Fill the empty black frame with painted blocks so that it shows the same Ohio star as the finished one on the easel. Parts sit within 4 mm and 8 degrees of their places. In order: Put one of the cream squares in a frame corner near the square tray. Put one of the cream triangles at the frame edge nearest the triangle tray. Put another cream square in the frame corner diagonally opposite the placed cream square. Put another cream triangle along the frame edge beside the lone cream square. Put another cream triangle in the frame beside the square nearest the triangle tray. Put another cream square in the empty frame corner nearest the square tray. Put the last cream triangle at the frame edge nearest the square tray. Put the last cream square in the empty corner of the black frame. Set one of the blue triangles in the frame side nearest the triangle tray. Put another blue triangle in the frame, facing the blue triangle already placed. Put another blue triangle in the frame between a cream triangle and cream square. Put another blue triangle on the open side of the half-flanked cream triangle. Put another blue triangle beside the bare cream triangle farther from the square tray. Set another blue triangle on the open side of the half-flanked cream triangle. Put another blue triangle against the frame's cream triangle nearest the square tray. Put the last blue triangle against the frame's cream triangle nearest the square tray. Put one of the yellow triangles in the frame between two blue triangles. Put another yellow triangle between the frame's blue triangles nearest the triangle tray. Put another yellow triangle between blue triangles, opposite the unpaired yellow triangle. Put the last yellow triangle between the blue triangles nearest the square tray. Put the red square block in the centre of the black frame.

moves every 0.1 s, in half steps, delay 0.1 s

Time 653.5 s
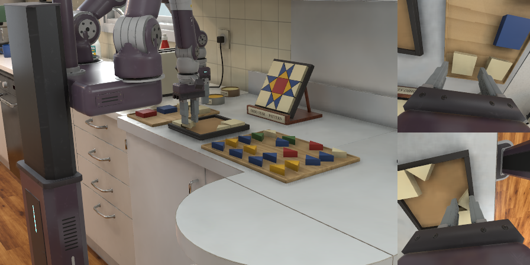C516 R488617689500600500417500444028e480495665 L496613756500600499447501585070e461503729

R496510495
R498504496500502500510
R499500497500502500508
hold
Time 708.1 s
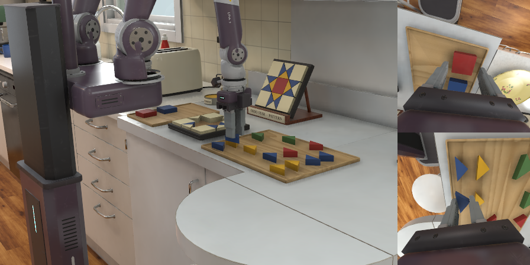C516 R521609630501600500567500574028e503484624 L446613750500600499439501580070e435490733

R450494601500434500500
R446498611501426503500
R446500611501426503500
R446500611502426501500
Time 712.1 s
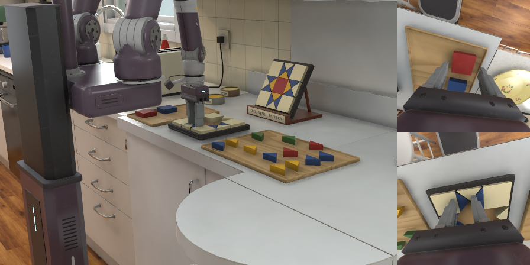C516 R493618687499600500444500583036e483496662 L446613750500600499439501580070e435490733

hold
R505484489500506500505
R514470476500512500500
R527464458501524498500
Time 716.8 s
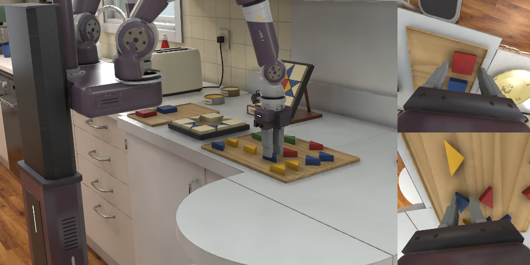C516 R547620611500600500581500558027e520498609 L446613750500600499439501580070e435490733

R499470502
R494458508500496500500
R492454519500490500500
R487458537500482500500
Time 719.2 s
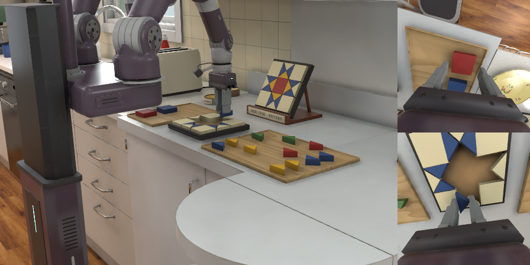C516 R516612704500600499445501583027e493501665 L446613750500600499439501580070e435490733

hold
hold
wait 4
R501498496
hold
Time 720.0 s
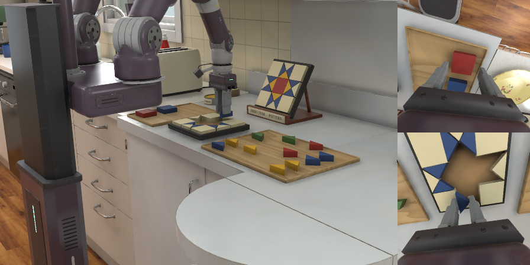C516 R517612704500600500445500583027e494501665 L446613750500600499439501580070e435490733

R499498494
hold
hold
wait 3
R499504497
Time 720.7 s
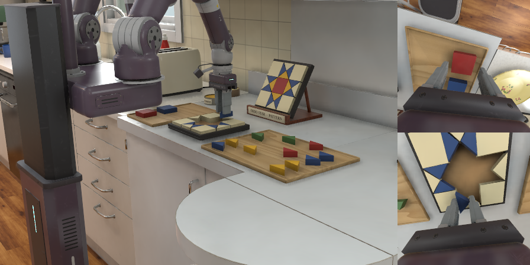C516 R516612703500600500445500583027e494501665 L446613750500600499439501580070e435490733

R499512497
R499520497
R499524497
R504518498
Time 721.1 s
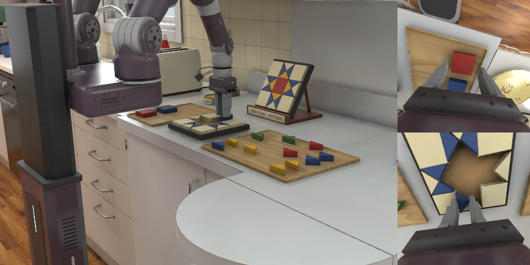C516 R516616703500600500445500583027e494504666 L446613750500600499439501580070e435490733

R507508497
R504502498
R502500497500500500508
hold
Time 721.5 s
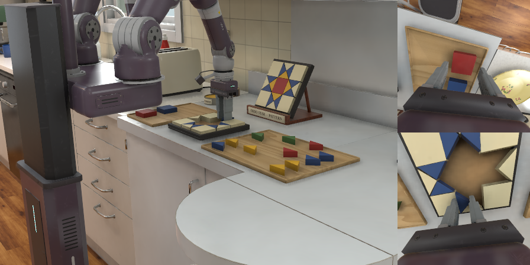C516 R517618703500600500445500583035e495506666 L446613750500600499439501580070e435490733

R499498497
hold
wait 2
R505484489501504498505
R513472477501510498500
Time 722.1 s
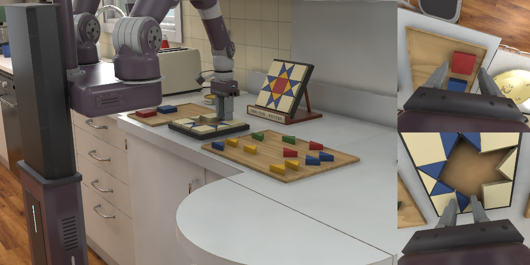C516 R518617703500600499445500583037e495505665 L446613750500600499439501580070e435490733

R524466458500518500500
R535466439500526500500
R550474416500538500500
R562484399500546500500
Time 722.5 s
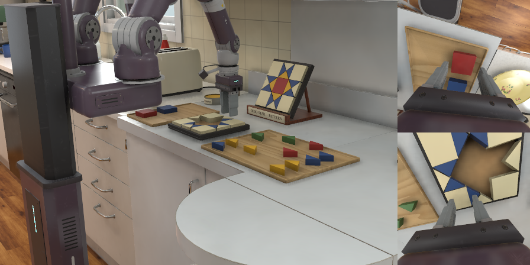C516 R524610693501600500458500591040e499497657 L446613750501600499439501580070e435490733

R566492393500548500500
R567496391500550500500
R566500390498550499500
R567500388498550499500
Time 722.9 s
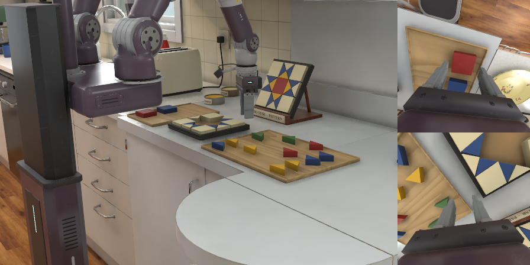C516 R538609671500600501493499600040e508495644 L446613750501600499439501580070e435490733

R567500391498550499500
R567498391498550499500
R567498391498550499500
R567500391498550499500
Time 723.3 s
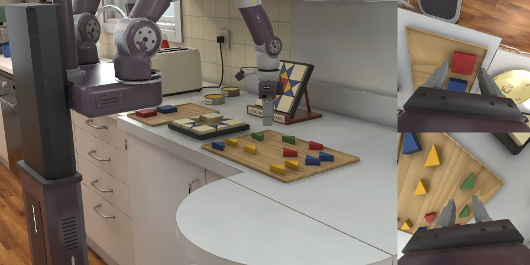C516 R553609649500600501529499596040e516495630 L446613750501600499439501580070e435490733

R567500391498550499500
R567500388498550499500
R569498389498550499500
R565500394498548499500
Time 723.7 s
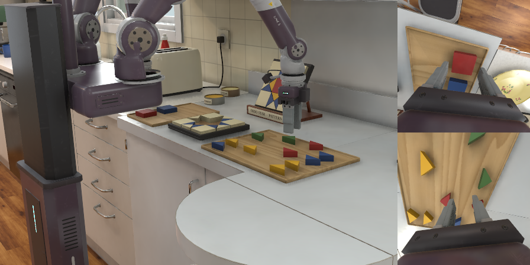C516 R567609626500600501561499579040e524499616 L446613750501600499439501580070e435490733

R555506409498542499500
R543514427498532499500
R529518450498522499500
R519518469498514499500
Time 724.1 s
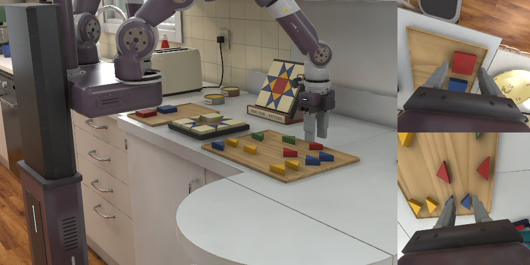C516 R578611608500600501581500559040e529506607 L446613750500600499439501580070e435490733

R507512486
R502504497
R499500502
hold
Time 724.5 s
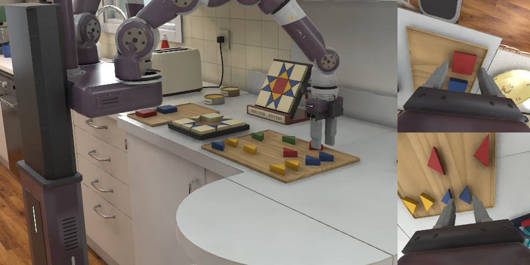C516 R580614606500600500583500555040e530508606 L446613750500600499439501580070e435490733

hold
hold
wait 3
R496498502
hold
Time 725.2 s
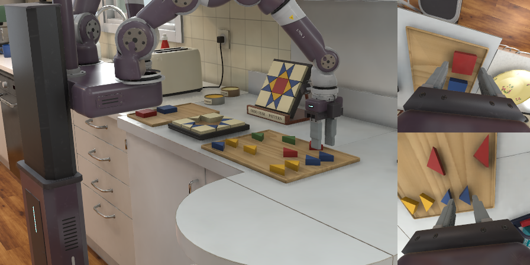C516 R580614606500600500583500556040e530508606 L446613750500600499439501580070e435490733

hold
hold
R497510501
R497522501501502498500
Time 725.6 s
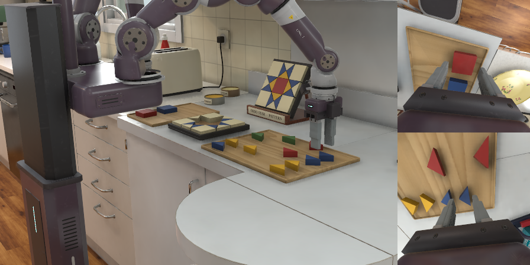C516 R580614606500600500583500556040e530509606 L446613750500600499439501580070e435490733

R497526501
R498520499
R497514501
R497506501
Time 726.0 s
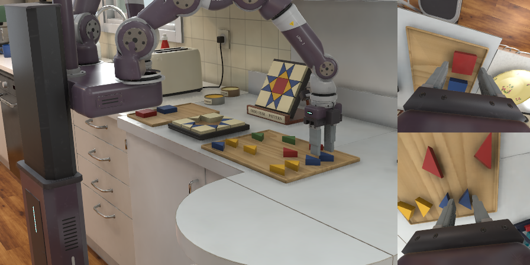C516 R580619606500600501584499555040e531512606 L446613750500600499439501580070e435490733

R497502501
hold
R500498500500500500484
hold
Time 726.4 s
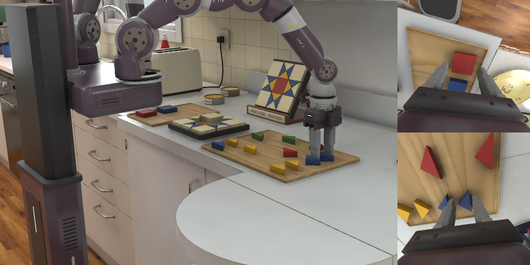C516 R580620607501600501584499555040e531513606 L446613750500600499439501580070e435490733

R498498499
hold
hold
hold
R497484501
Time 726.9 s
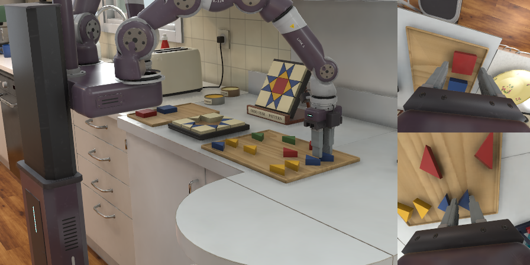C516 R580620606501600501584499555027e531513606 L446613750500600499439501580070e435490733

R497470501
R493458507500496500500
R486454517500492500500
R477456533500486500500
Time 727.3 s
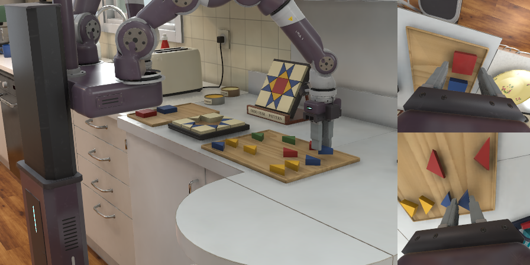C516 R579613608501600501582499557027e529506607 L446613750500600499439501580070e435490733

R467466548500478500500
R454480568500470500500
R443492582499464502500
R436496597499458502500
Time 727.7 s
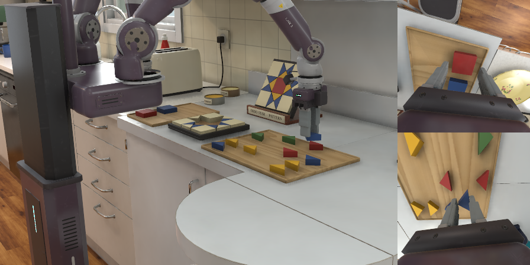C516 R570608622501600500569499573027e524499615 L446613750500600499439501580070e435490733

R430498605502454501500
R427498607502452501500
R427500607502452501500
R429500607502452501500
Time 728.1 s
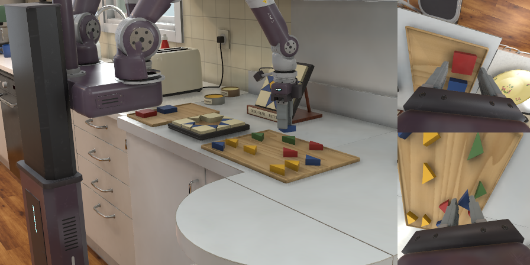C516 R555608644501600500540500592027e516495629 L446613750500600499439501580070e435490733

R429498607502452501500
R428498608502452501500
R428500608502452501500
R428500608502452501500
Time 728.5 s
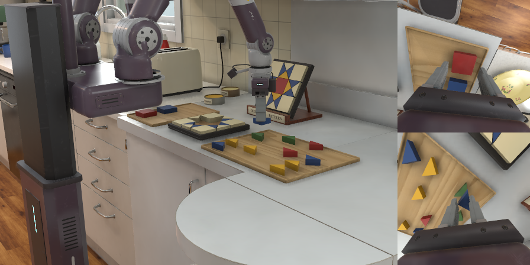C516 R540608667501600500506500600027e508494643 L446613750500600499439501580070e435490733

R429498607502452501500
R429498607502452501500
R429500607502454501500
R434500600502456501500
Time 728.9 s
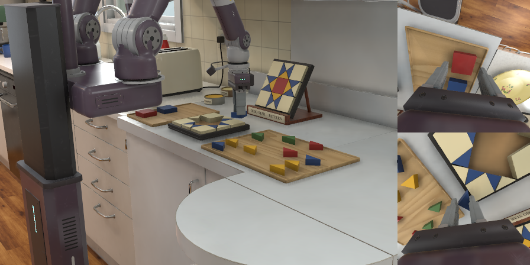C516 R525608689501600500472501596027e498496656 L446613750500600499439501580070e435490733

R439500592502460501500
R451502575502466501500
R462506559502472501500
R476512539502482501500
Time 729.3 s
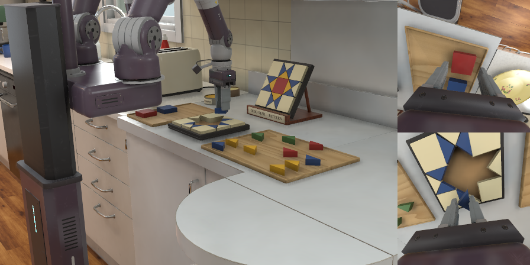C516 R514609706501600499449501586027e491500665 L446613750500600499439501580070e435490733

R484516523502490501500
R492512509
R497506501502498501500
hold
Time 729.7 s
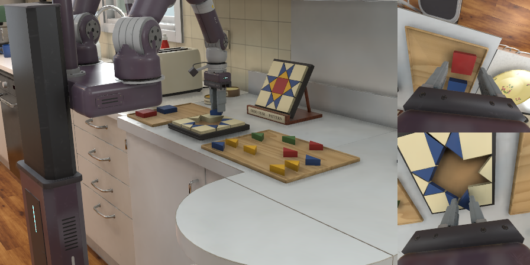C516 R512612709500600500445500583027e491503667 L446613750500600499439501580070e435490733

hold
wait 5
R501498496
hold
hold
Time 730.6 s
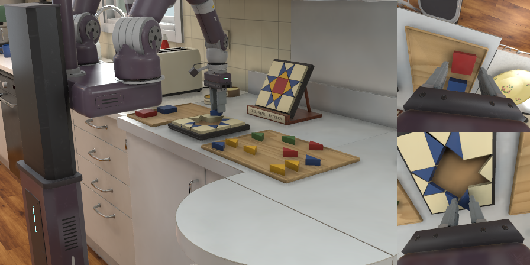C516 R512612709500600500445500583027e491503667 L446613750500600499439501580070e435490733

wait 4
R499506497
R499514497
R499520497
R499522497
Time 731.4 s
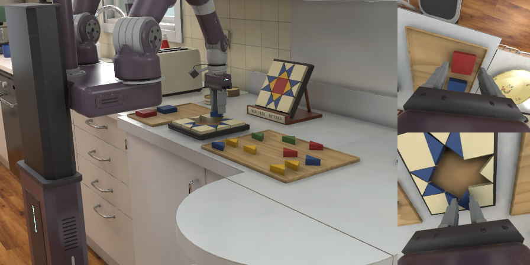C516 R512614709500600500445500583027e491505668 L446613750500600499439501580070e435490733

R501516498
R503510502
hold
R500500500500500500508
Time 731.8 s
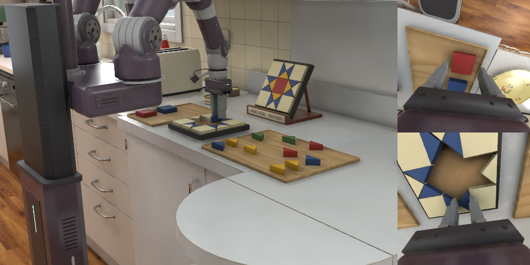C516 R513618710500600500445500583027e492507669 L446613750500600499439501580070e435490733

R500498500
hold
hold
hold
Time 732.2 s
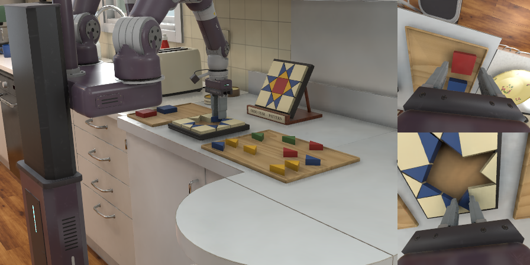C516 R513618710500600500445500583030e492508669 L446613750500600499439501580070e435490733

hold
hold
hold
R503484488500498500505
R509472480501494498500
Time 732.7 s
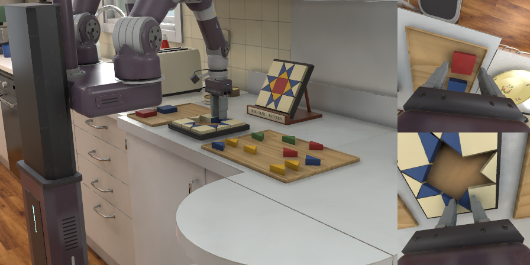C516 R513617710500600500445500583041e492507669 L446613750500600499439501580070e435490733

R516464462503486499500
R524466444500478500500
R536474423500470500500
R546484408500464500500
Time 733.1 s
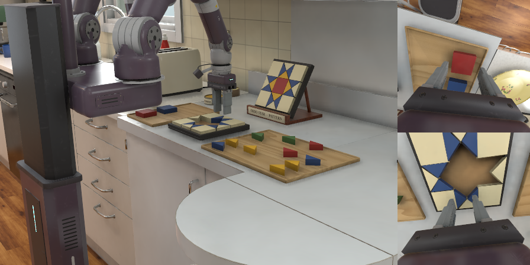C516 R517611701500600501435500576040e495498661 L446613750501600499439501580070e435490733

R552492392497458501500
R556496383497454501500
R558498380498452499500
R558500380498452499500
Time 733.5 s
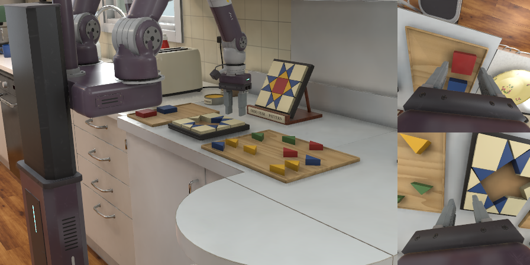C516 R529609679500600501415499552040e503494648 L446613750501600499439501580070e435490733

R558500380498452499500
R558500380498452499500
R557498381498452499500
R557498381498452499500
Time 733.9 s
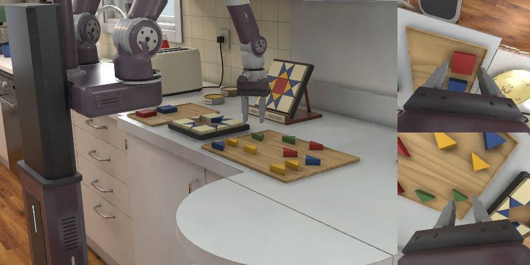C516 R542609654500600501402500520040e511492634 L446613750501600499439501580070e435490733

R558498380498452499500
R558500380498452499500
R558500380499454497500
R557500381498454496500
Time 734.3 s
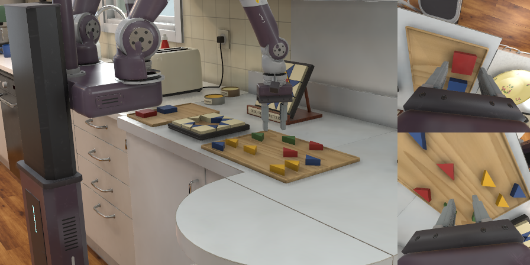C516 R554609630500600501401500485040e518494618 L446613750501600499439501580070e435490733

R554498389497456498500
R549500400497460498500
R540506416498466499500
R532512432498474499500
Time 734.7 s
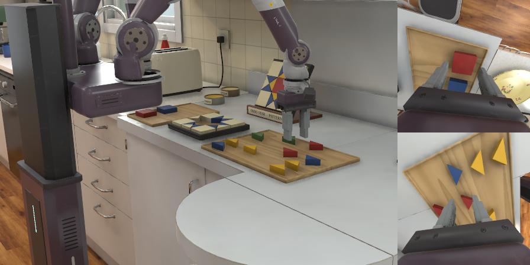C516 R565609608501600501410501456040e523498606 L446613750500600499439501580070e435490733

R522518454498482499500
R514518473498488499500
R506512487
hold
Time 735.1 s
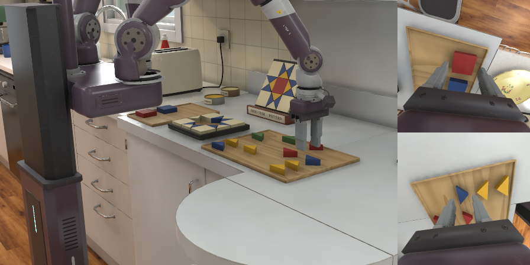C516 R570613599500600501416501445040e525502602 L446613750500600499439501580070e435490733

R498500499
hold
hold
R497498501
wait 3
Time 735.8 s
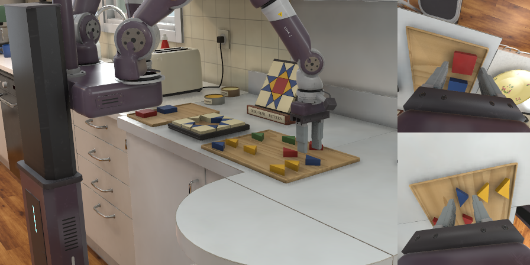C516 R570614599501600500416501445040e525502602 L446613750500600499439501580070e435490733

hold
hold
R496498502
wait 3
R500510500
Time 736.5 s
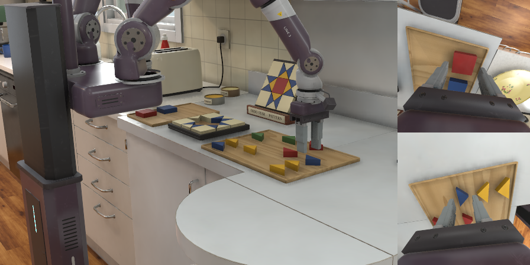C516 R569614599501600500416501445040e525502602 L446613750500600499439501580070e435490733

R500522500
R500526500
R497522501
R497514501
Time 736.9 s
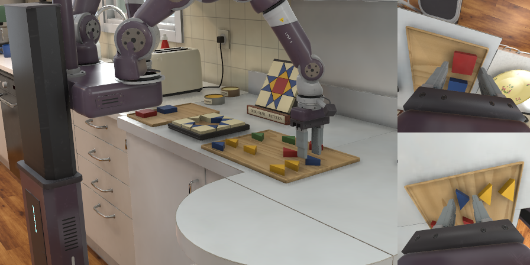C516 R570619599501600500416501445040e527506602 L446613750500600499439501580070e435490733

R497508501
hold
hold
R498498499500500500484
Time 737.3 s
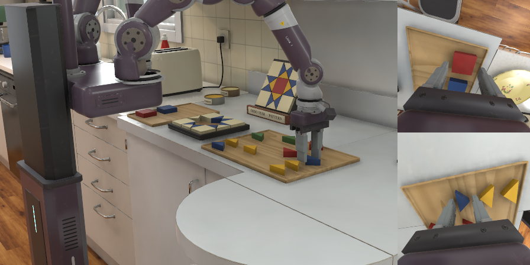C516 R570620599501600500416501445040e527507602 L446613750500600499439501580070e435490733

hold
hold
hold
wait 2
R498484499
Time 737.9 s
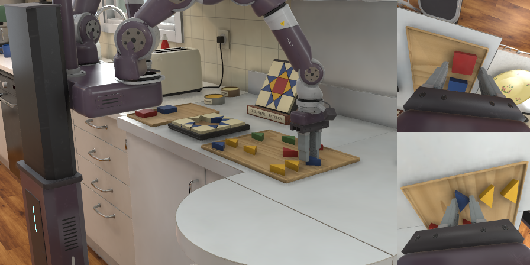C516 R570620599501600500416501445027e527507602 L446613750500600499439501580070e435490733

R497468501
R492456509
R484454520
R473458540
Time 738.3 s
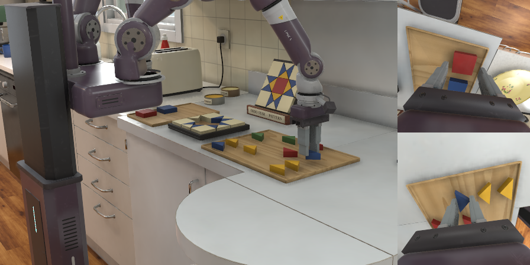C516 R569614601501600500416501445028e524501603 L446613750500600499439501580070e435490733

R461466561500500500500
R447480585
R433492602
R427498610
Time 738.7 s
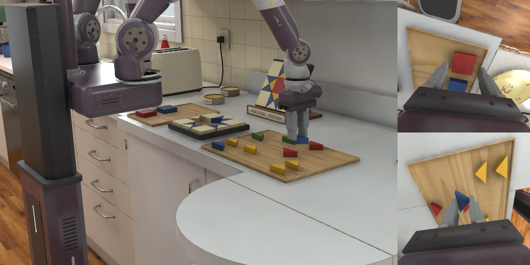C516 R560608615502600500416501445027e518493614 L446613750500600499439501580070e435490733

R426498612
R426498612
R429500611
R427500610
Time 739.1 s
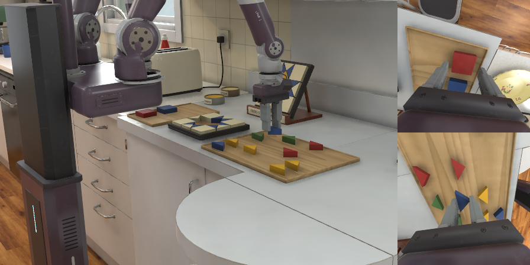C516 R545608638502600499416501445028e511490628 L446613750500600499439501580070e435490733

R427500610
R428500613
R429500611
R429498611
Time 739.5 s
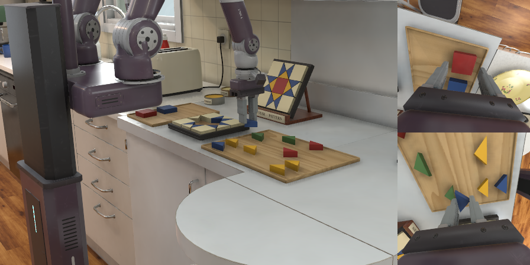C516 R530608662502600500416501445028e501490643 L446613750500600499439501580070e435490733

R429498611501498503500
R429500611
R429500611
R429500611
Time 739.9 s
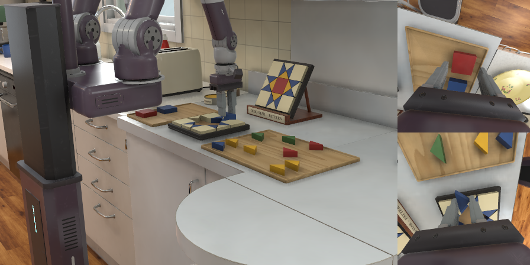C516 R515608685501600499417500445028e492492657 L446613750500600499439501580070e435490733

R428500608503500502500
R438502594
R452506574
R469514549
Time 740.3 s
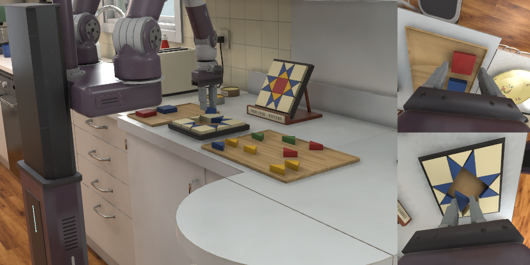C516 R501609707500600499417500445028e483498667 L446613750500600499439501580070e435490733

R482516529
R492512512
R496506502
hold
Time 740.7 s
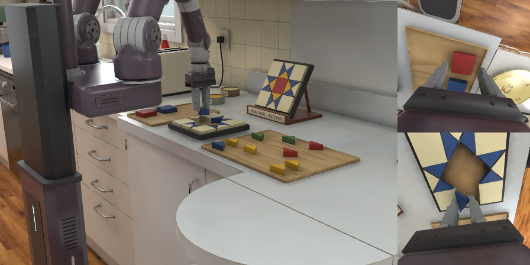C516 R498611712500600500417500445028e482501670 L446613750500600499439501580070e435490733

hold
hold
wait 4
R502498494
hold
